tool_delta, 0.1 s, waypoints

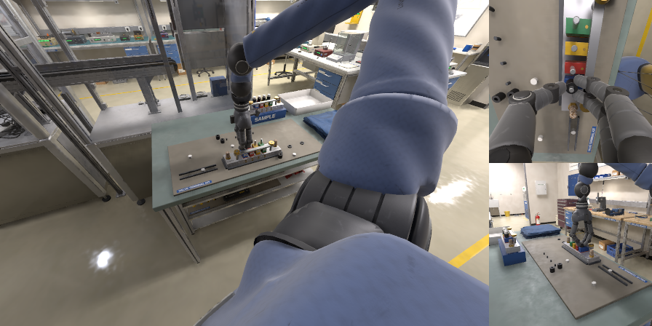R -11 488 633, 0 100 0, 37 0 -93, 10, tips 0 -18 176, 15 15 178, -15 14 178. Base. Head -48 44. Camera 585, 0 70 72, 100 0 0

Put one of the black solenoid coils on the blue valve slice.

R499500499500500500508t500495500i500504500m500504500 B500500500 E504500
